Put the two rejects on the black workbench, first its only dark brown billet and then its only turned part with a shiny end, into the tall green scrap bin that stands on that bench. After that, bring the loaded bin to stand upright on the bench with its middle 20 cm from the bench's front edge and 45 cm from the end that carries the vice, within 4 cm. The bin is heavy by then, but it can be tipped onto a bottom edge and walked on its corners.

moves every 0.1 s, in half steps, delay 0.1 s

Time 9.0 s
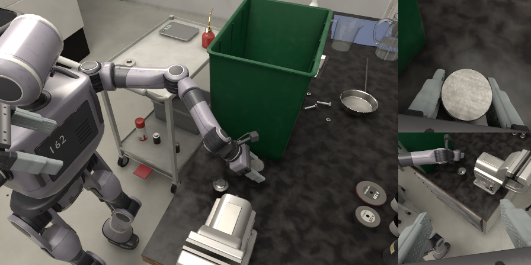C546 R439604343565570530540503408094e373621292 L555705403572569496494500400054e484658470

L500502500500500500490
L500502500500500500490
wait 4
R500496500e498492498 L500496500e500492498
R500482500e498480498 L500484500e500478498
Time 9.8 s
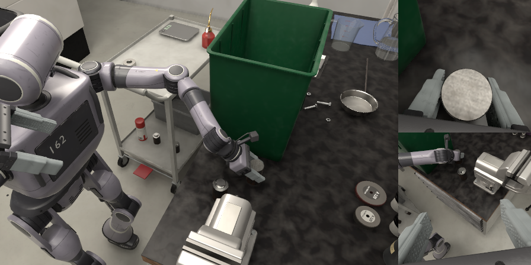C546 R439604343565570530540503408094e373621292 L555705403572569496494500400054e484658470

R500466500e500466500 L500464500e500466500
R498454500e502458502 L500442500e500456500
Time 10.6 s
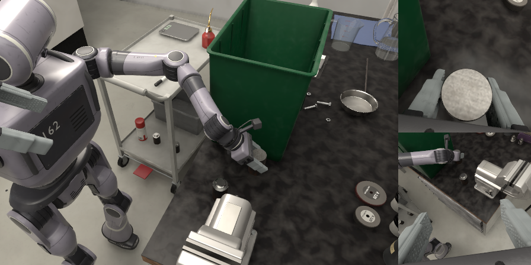C546 R439591343565570530540503408094e372607292 L555693403572570496495500400054e484644470

R498498502 L498488500
hold
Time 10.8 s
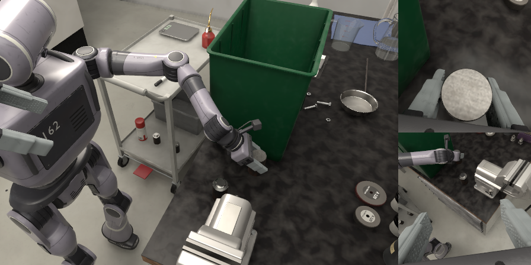C546 R440591343565570530540503408094e373607292 L556693403572570496495500400054e484644470

L496486501500500498500
L492468498501500494500
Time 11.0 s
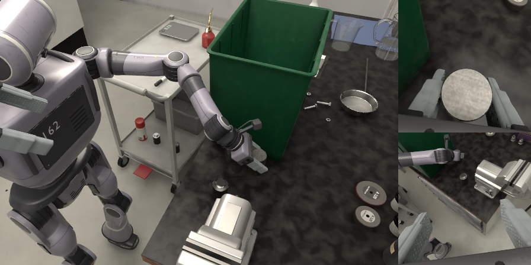C546 R440591343565570530540503408094e373607292 L555692403572570496494500400054e484644470

L486444497501502488500
L480418496499504484500
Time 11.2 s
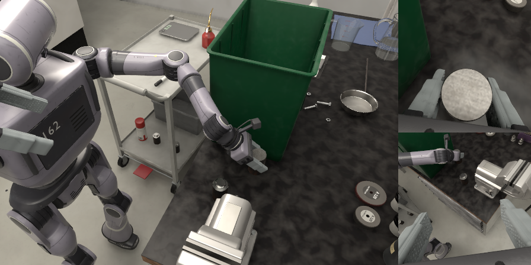C546 R440591343565570530540503408094e373607292 L555689403574567496494501400054e484642471

L478398495501506484500
L478388495501508486500
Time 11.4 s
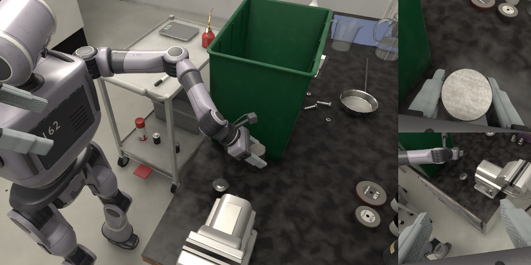C546 R440591343565570530540503408094e373607292 L553683403577564495493501400054e484640473

L480388496499510487500e494450521
L480390498498510489500e492450521
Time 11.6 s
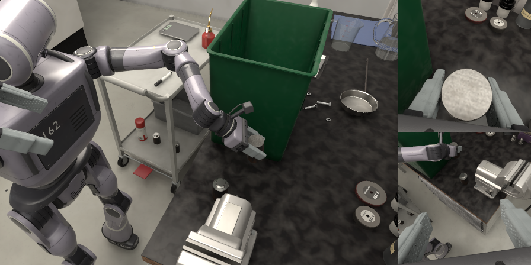C546 R440591343565570531540503408094e373607292 L551668402581559492489502401054e483633476

L482390500499510494500e490454518
L481390502499512496500e490458516
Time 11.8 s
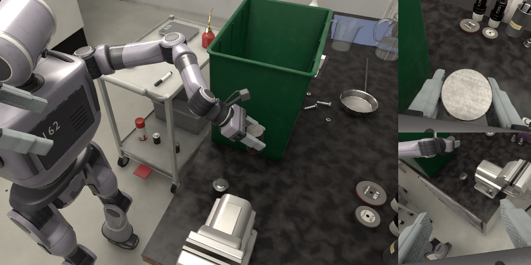C546 R440590343565570531540503408094e373607292 L549657402582556489485502401054e482628478

L483390505498512498500e488458520
L482390506498514500500e486458518
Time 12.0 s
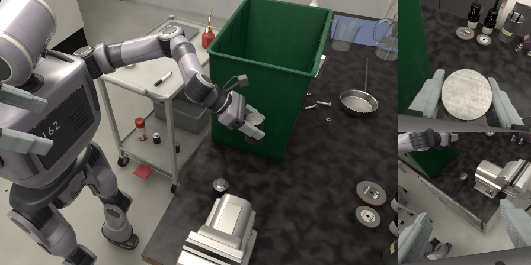C546 R440591343565570530540503408094e373607292 L547646403582555485481502402054e481624480

L485390511498514500500e484460517
L486394518498512500500e485462515
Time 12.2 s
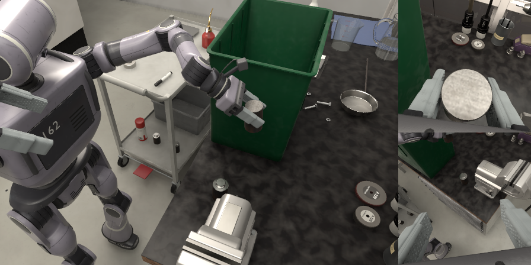C546 R440591343565570530540503408094e373608292 L545635404581555480475501403054e479620482

L487394524498510502500e485464511
L490396530498510502500e483464513
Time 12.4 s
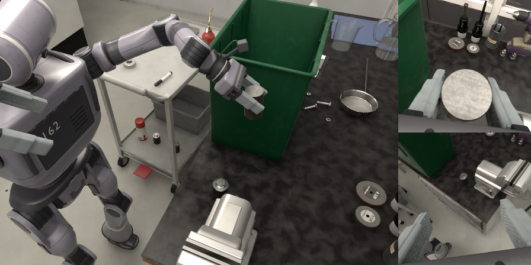C546 R440590343565570530540503408094e373607292 L544624406580556477471501404054e477616484

L492400539500508502500e480466516
L493408552500504502500e482468517
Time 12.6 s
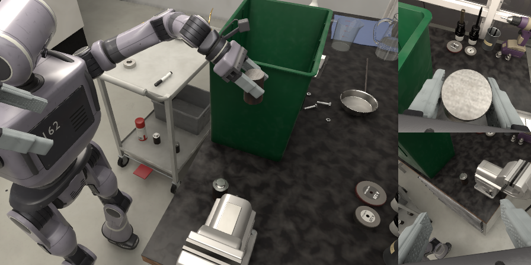C546 R440591343565570530540503408094e373607292 L544613409578556473468500405054e475612485

L497416563499502504500e482472519
L502430578501500504500e483480523
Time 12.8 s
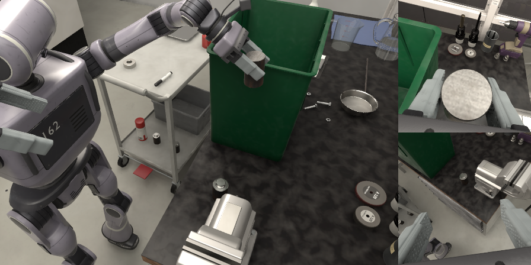C546 R440590343565570530540503408094e373607292 L544604415577558473467500406054e474609487

L504450589503498507500e484486527
L507482595506498511500e487496532
